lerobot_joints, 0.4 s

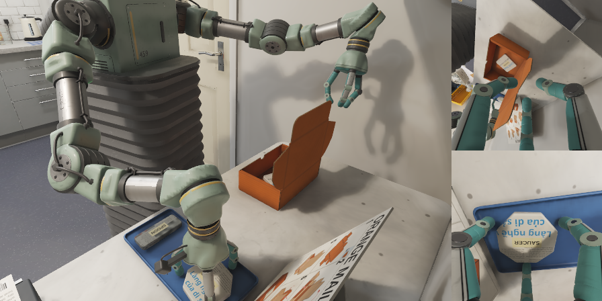R joints 33 33 -22 77 83 -125 -72, 514 -372 19, 0 0 -100, -60 80 0, 117, tips 0 -67 147, 57 33 147, -57 33 147. L joints 76 15 -33 39 113 -140 -68, 649 203 253, -9 -33 -94, 70 65 -29, 37, tips 0 26 146, 23 -13 147, -23 -13 147. Torso joints 396. Base. Camera 727 -672 538, -42 76 -49, 88 48 -1
{"right_j1.pos": 32.9, "right_j2.pos": 32.7, "right_j3.pos": -21.5, "right_j4.pos": 77.4, "right_j5.pos": 82.7, "right_j6.pos": -124.5, "right_j7.pos": -72.4, "right_grip.pos": 82, "right_thumb_x.pos": 0.0, "right_thumb_y.pos": -66.6, "right_thumb_z.pos": 146.6, "right_index_x.pos": 57.5, "right_index_y.pos": 33.3, "right_index_z.pos": 146.6, "right_middle_x.pos": -57.0, "right_middle_y.pos": 32.8, "right_middle_z.pos": 147.0, "left_j1.pos": 75.8, "left_j2.pos": 15.5, "left_j3.pos": -33.3, "left_j4.pos": 38.8, "left_j5.pos": 112.6, "left_j6.pos": -139.5, "left_j7.pos": -67.8, "left_grip.pos": 26, "left_thumb_x.pos": 0.0, "left_thumb_y.pos": 26.4, "left_thumb_z.pos": 146.2, "left_index_x.pos": 22.7, "left_index_y.pos": -13.0, "left_index_z.pos": 146.7, "left_middle_x.pos": -23.2, "left_middle_y.pos": -13.3, "left_middle_z.pos": 146.6, "t1.pos": 395.9, "forward.pos": 0.0, "left.pos": 0.0, "turn_left.pos": 0.0}

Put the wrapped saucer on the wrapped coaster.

{"right_j1.pos": 32.9, "right_j2.pos": 32.7, "right_j3.pos": -21.5, "right_j4.pos": 77.4, "right_j5.pos": 82.7, "right_j6.pos": -124.5, "right_j7.pos": -72.3, "right_grip.pos": 64, "right_thumb_x.pos": 0.0, "right_thumb_y.pos": -51.6, "right_thumb_z.pos": 146.6, "right_index_x.pos": 47.5, "right_index_y.pos": 27.3, "right_index_z.pos": 146.6, "right_middle_x.pos": -46.5, "right_middle_y.pos": 27.6, "right_middle_z.pos": 146.9, "left_j1.pos": 75.8, "left_j2.pos": 15.5, "left_j3.pos": -33.3, "left_j4.pos": 38.8, "left_j5.pos": 112.5, "left_j6.pos": -139.5, "left_j7.pos": -67.8, "left_grip.pos": 26, "left_thumb_x.pos": 0.0, "left_thumb_y.pos": 26.6, "left_thumb_z.pos": 146.3, "left_index_x.pos": 23.0, "left_index_y.pos": -13.3, "left_index_z.pos": 146.8, "left_middle_x.pos": -23.6, "left_middle_y.pos": -13.4, "left_middle_z.pos": 146.7, "t1.pos": 395.9, "forward.pos": 0.1, "left.pos": 0.0, "turn_left.pos": 0.0}
